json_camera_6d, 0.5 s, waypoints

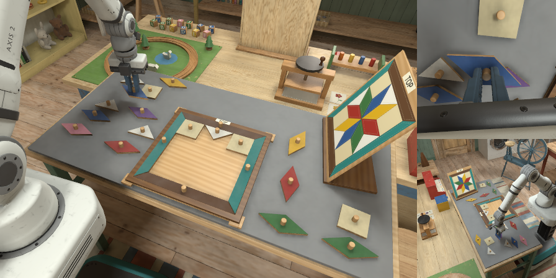R -254 -175 983, -1 69 73, 99 9 -7, 12. Camera 680, 1 -69 -72
{"arm": {"position": [-0.254, -0.175, 0.983], "rotation": [0.109, -0.723, 0.682, 0.994, 0.087, -0.066], "gripper": 0.012}}

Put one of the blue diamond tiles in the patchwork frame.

{"arm": {"position": [-0.116, -0.098, 0.912], "rotation": [0.656, -0.542, 0.525, 0.755, 0.476, -0.452], "gripper": 0.007}}
